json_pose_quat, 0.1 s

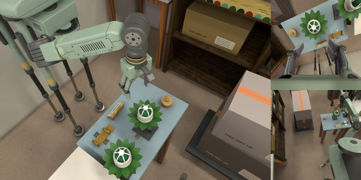R 726 -138 1097, 1 -1 -100, -40 -92 0, 76. Base. Camera 960 -496 1669, -33 49 -81, 84 54 -1
{"arm": {"position": [0.726, -0.138, 1.097], "rotation": [0.003, 0.979, -0.205, 0.003], "gripper": 0.076}, "base": [0.000, 0.000, 0.000]}

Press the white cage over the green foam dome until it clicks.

{"arm": {"position": [0.723, -0.139, 1.098], "rotation": [0.002, 0.979, -0.206, 0.000]}}
